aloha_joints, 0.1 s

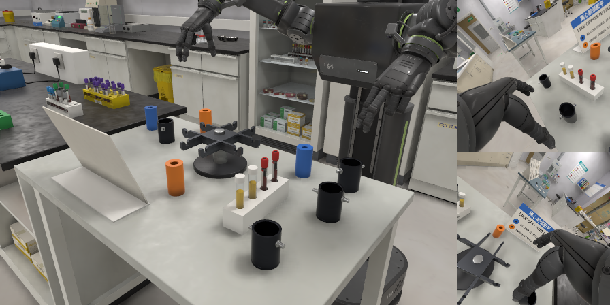R joints 131 49 -116 110 84 -67 62, 536 -189 1091, 0 0 -100, 100 0 0, 81, tips 13 -11 103, 20 89 104, 5 90 105, -8 34 55, -18 32 51. L joints 117 78 -106 119 80 -63 51, 494 295 1029, -1 -19 -98, -100 -5 1, 81, tips 13 11 103, 20 -89 104, 5 -90 105, -9 -34 56, -18 -32 50. Torso joints 672. Base. Camera 1102 586 1241, -59 -69 -41, -75 66 -1
[2.037, 1.355, -1.853, 2.073, 1.403, -1.104, 0.888, 1.00, 0.013, 0.011, 0.103, 0.020, -0.089, 0.104, 0.005, -0.090, 0.105, -0.009, -0.034, 0.056, -0.018, -0.032, 0.050, 2.291, 0.849, -2.032, 1.918, 1.474, -1.175, 1.078, 1.00, 0.013, -0.011, 0.103, 0.020, 0.089, 0.104, 0.005, 0.090, 0.105, -0.008, 0.034, 0.055, -0.018, 0.032, 0.051, 0.672, 0.000, 0.000, 0.000]

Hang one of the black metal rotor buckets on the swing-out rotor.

[2.177, 1.282, -2.010, 2.062, 1.358, -1.123, 0.867, 1.00, 0.013, 0.010, 0.103, 0.020, -0.089, 0.104, 0.005, -0.090, 0.105, -0.009, -0.034, 0.056, -0.018, -0.032, 0.050, 2.291, 0.849, -2.031, 1.917, 1.475, -1.175, 1.077, 1.00, 0.013, -0.010, 0.103, 0.020, 0.089, 0.104, 0.005, 0.090, 0.105, -0.008, 0.034, 0.056, -0.018, 0.032, 0.051, 0.672, 0.000, 0.000, 0.000]
